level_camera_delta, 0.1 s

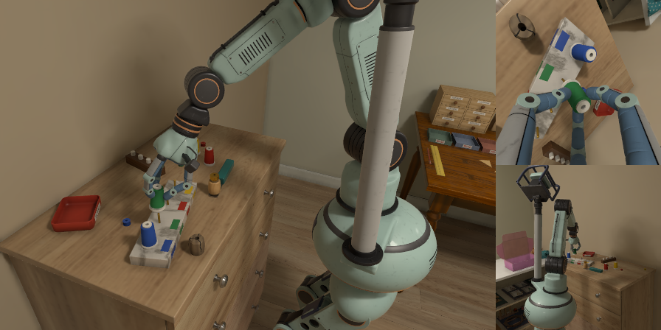R -172 443 593, -39 90 -21, -92 -38 8, 25, tips 0 -20 146, 18 10 146, -18 9 146. Base. Camera 563, 3 52 85, 100 -6 0

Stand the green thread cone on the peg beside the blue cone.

R498514500503498493485t500507497i494497498m507495497 B500500500
